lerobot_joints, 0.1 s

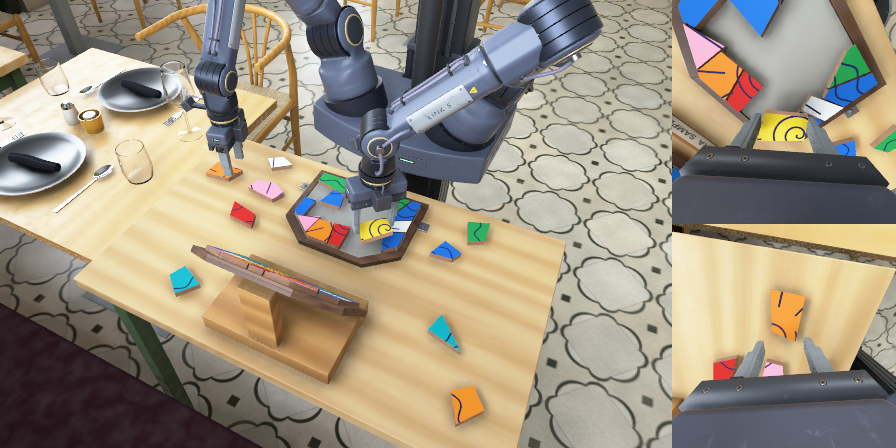R joints 4 28 -13 118 -25 32 79, 384 -298 49, 0 0 -100, -96 -28 0, 56. L joints 5 44 30 112 -54 51 -71, 409 88 61, 0 0 -100, -73 68 0, 64. Torso joints 488. Base. Camera 1048 373 789, -60 -35 -72, -50 87 -1
{"right_j1.pos": 4.1, "right_j2.pos": 27.7, "right_j3.pos": -13.2, "right_j4.pos": 117.8, "right_j5.pos": -24.9, "right_j6.pos": 32.2, "right_j7.pos": 79.3, "right_grip.pos": 51, "left_j1.pos": 5.1, "left_j2.pos": 44.1, "left_j3.pos": 30.0, "left_j4.pos": 111.6, "left_j5.pos": -54.3, "left_j6.pos": 51.3, "left_j7.pos": -70.6, "left_grip.pos": 59, "t1.pos": 488.4, "forward.pos": 0.0, "left.pos": 0.0, "turn_left.pos": 0.0}

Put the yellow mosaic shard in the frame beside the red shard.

{"right_j1.pos": 8.7, "right_j2.pos": 28.9, "right_j3.pos": -13.3, "right_j4.pos": 115.6, "right_j5.pos": -23.9, "right_j6.pos": 31.5, "right_j7.pos": 79.1, "right_grip.pos": 51, "left_j1.pos": 0.9, "left_j2.pos": 48.5, "left_j3.pos": 33.5, "left_j4.pos": 111.1, "left_j5.pos": -57.4, "left_j6.pos": 53.0, "left_j7.pos": -81.8, "left_grip.pos": 50, "t1.pos": 488.6, "forward.pos": -0.2, "left.pos": -0.1, "turn_left.pos": 0.0}
